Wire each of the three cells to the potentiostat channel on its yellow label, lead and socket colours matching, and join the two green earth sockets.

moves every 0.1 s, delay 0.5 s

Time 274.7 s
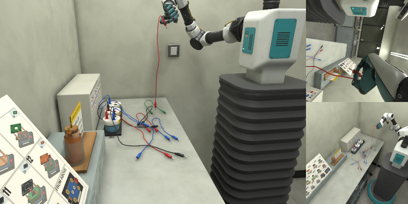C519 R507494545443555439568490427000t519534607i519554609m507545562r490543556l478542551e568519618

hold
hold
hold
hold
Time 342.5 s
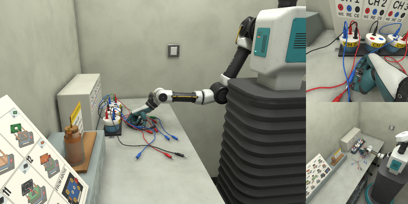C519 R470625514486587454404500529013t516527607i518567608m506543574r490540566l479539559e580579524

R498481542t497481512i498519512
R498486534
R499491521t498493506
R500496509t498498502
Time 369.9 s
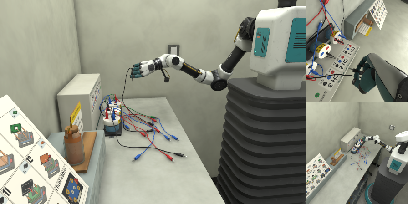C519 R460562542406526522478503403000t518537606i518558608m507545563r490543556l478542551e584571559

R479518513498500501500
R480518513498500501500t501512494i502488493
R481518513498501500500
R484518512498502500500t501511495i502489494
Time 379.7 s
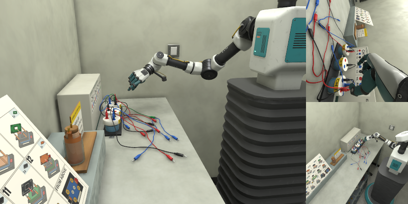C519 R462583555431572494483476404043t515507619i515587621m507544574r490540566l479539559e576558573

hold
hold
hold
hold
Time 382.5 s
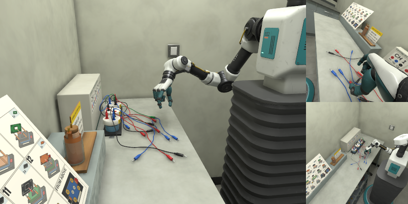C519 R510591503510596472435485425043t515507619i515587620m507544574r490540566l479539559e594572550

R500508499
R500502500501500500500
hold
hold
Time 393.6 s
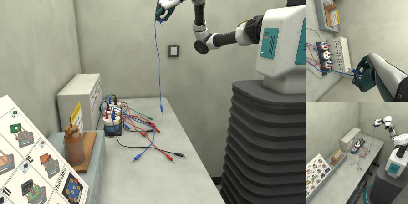C519 R502492552458581541423492437000t518538609i518558610m507546562r490543556l478542551e568521577

hold
hold
hold
hold
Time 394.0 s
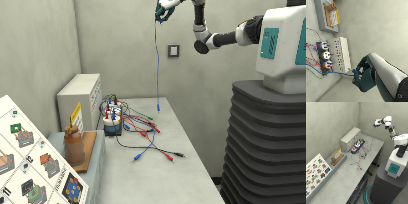C519 R502492552458581541423492437000t518538609i518558610m507546562r490543556l478542551e568521577

Rt503526483i507472474
hold
hold
hold
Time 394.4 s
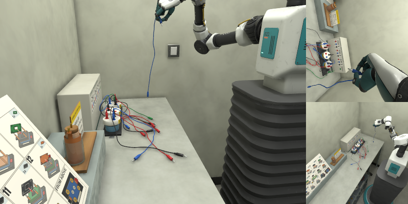C519 R502492552458581541423492437000t518538609i518558610m507546562r490543556l478542551e568521577

hold
hold
hold
hold
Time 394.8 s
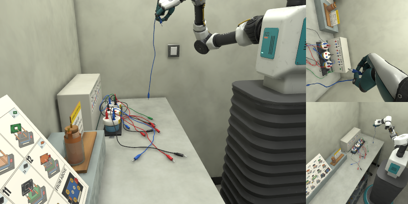C519 R502492552458581541423492437000t517538609i518558610m507546562r490543556l478542551e568521577

hold
hold
hold
hold
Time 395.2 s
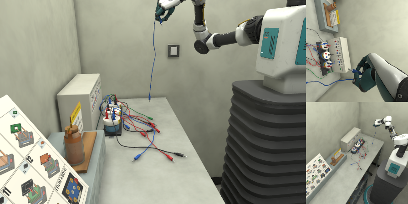C519 R502492552458581541423492437000t517538609i518558610m507546562r490543556l478542551e568521577

hold
hold
hold
hold
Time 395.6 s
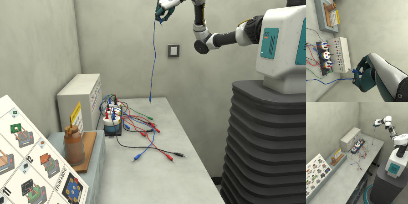C519 R502492552458581541423492437000t517538609i518558610m507546562r490543556l478542551e568521577

hold
hold
hold
hold
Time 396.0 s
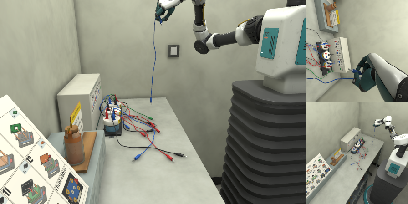C519 R502492552458581541423492437000t517538609i518558610m507546562r490543556l478542551e568521577

hold
hold
Rt504526484i507472473
hold
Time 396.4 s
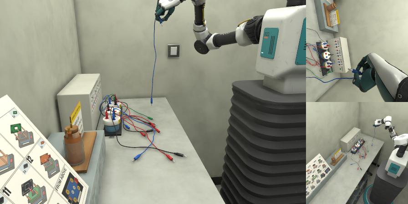C519 R502492552458581541423492437000t517538609i518558610m507546562r490543556l478542551e568521577

hold
hold
hold
hold
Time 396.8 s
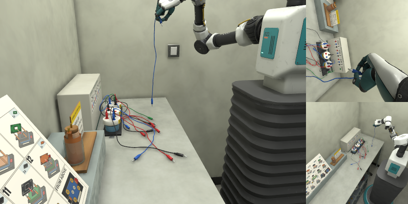C519 R502492552458581541423492437000t518538609i518558610m507546562r490543556l478542551e568521577

hold
hold
hold
hold
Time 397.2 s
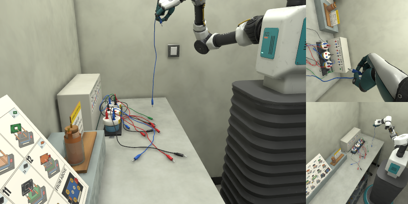C519 R502492552458581541423492437000t518538609i518558610m507546562r490543556l478542551e568521577

hold
hold
hold
hold
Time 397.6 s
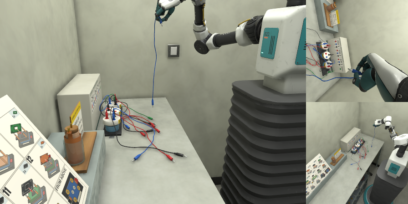C519 R502492552458581541423492437000t518538609i518558610m507546562r490543556l478542551e568521577

hold
hold
hold
hold
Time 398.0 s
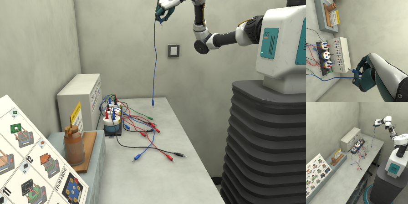C519 R502492552458581541423492437000t518538609i518558610m507546562r490543556l478542551e568521577

hold
hold
hold
hold
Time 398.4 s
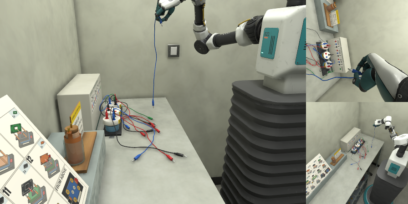C519 R502492552458581541423492437000t518538609i518558610m507546562r490543556l478542551e568521577

hold
hold
hold
hold
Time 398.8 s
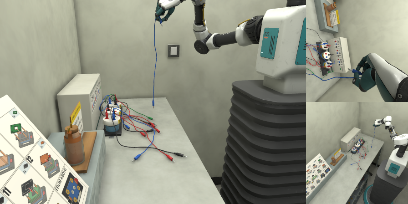C519 R502492552458581541423492437000t518538609i518558610m507546562r490543556l478542551e568521577

hold
hold
hold
hold
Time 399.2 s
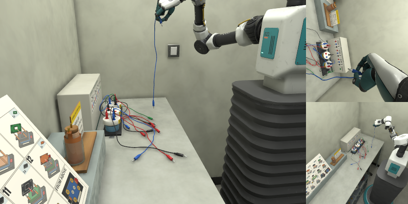C519 R502492552458581541423492437000t518538609i518558610m507546562r490543556l478542551e568521577

hold
hold
hold
hold
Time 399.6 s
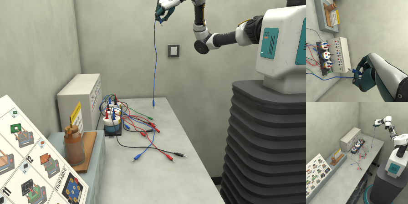C519 R502492552458581541423492437000t518538609i518558610m507546562r490543556l478542551e568521577

hold
hold
hold
hold
Rt504525484i508472472
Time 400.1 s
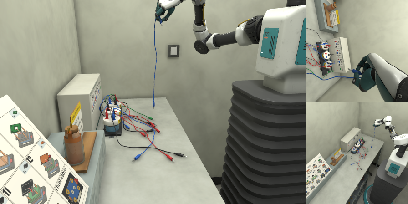C519 R502492552458581541423492437000t518538609i518558610m507546562r490543556l478542551e568521577

hold
hold
hold
hold
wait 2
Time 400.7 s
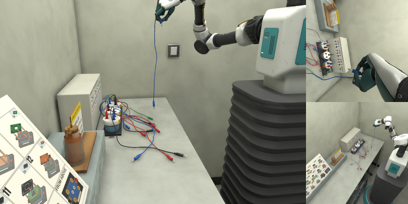C519 R502492552458581541423492437000t518538609i518558610m507546562r490543556l478542551e568521577

hold
hold
hold
hold
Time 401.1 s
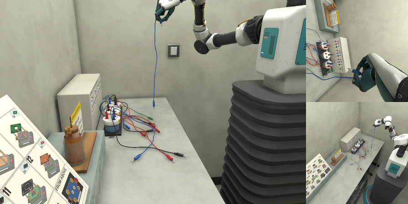C519 R502492552458581541423492437000t518538609i518558610m507546562r490543556l478542551e568521577

hold
hold
hold
R499498496500500501500
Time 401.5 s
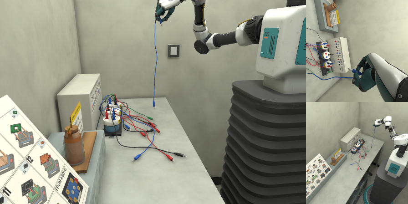C519 R502492552458581541423492437000t518538609i518558610m507546562r490543556l478542551e568521577

R498498494501501503500
R497499492501502505500
R496499490501503507500
R495499490500503507500
R495499489499503507500
R494499489499503507500
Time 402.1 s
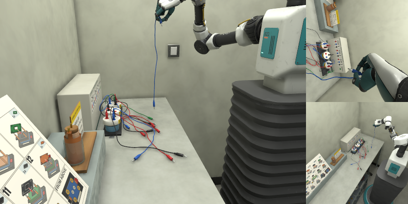C519 R502492552458581541423492437000t518538609i518558610m507546562r490543556l478542551e568521577

R494500489498503507500
R495500490498503507500
R496499491498504507500
R497499490497503508500
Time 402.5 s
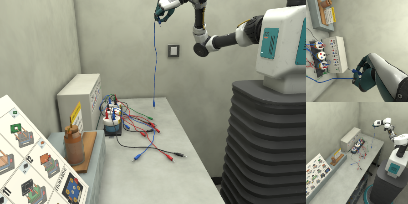C519 R500492549452576543421484440000t518538609i518558610m507546562r490543556l478542551e565526574

R496499490497503508500
R497499491497503508500
R497499490496503508500
R497499490495503508500
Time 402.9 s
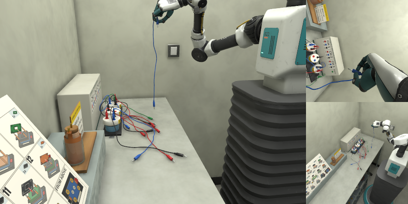C519 R497493545446572544421475444000t518538609i518558610m507546562r490543556l478542551e561533567

R496499490495503507500
R496499490495503507500
R497499490495503507500
R498500492496502507500
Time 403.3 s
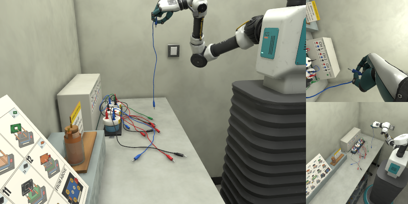C519 R496493543441568543422464449000t518538609i518558610m507546562r490543556l478542551e560539563

R498499494497501505500
hold
hold
hold
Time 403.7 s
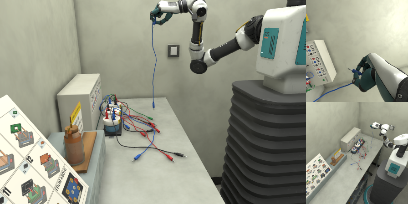C519 R494493540435565540424452455000t518538609i518558610m507546562r490543556l478542551e557546554

hold
hold
hold
R501498497
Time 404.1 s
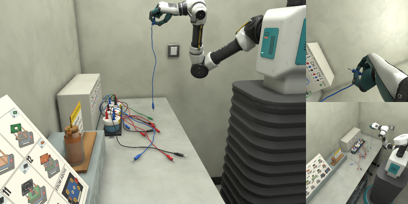C519 R493494538432562538427445459000t518538609i518558610m507546562r490543556l478542551e558550550

R502499497
hold
hold
hold
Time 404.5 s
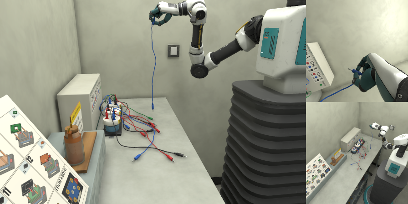C519 R493494538432562539427445459000t518538609i518558610m507546562r490543556l478542551e558550550

hold
hold
hold
Rt502525484
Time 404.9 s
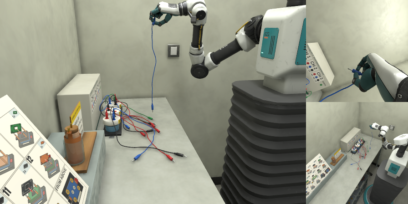C519 R493494538432562539427445459000t518538609i518558610m507546562r490543556l478542551e558550550

hold
hold
hold
hold
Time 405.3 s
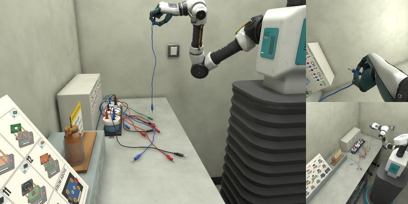C519 R493494538432562539427445459000t518538609i518558610m507546562r490543556l478542551e558550550

hold
hold
hold
hold
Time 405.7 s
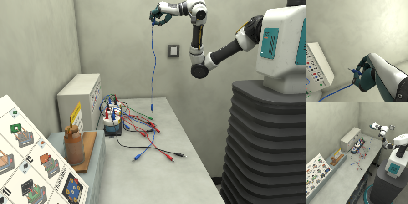C519 R493494538432562539427445459000t518538609i518558610m507546562r490543556l478542551e558550550

hold
hold
hold
hold
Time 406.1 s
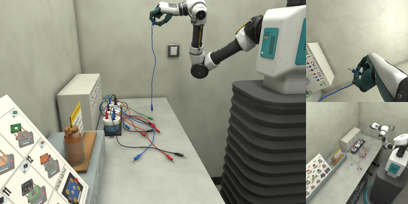C519 R493494538432562539427445459000t518538609i518558610m507546562r490543556l478542551e558550550

hold
hold
hold
hold
